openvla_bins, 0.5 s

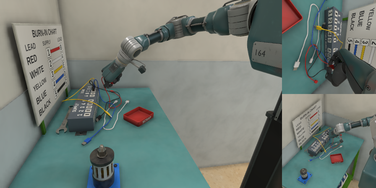R -144 -46 801, -18 44 88, -75 51 -42, 0, tips 15 35 106, 19 56 107, 7 45 63, -10 43 56, -22 42 51. Base. Camera 1194, 4 -92 -39

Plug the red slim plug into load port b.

196 127 139 100 103 67 0 128 128 128 128 128 128 128 128 128 128 128 128 128 128 128 128 128 128
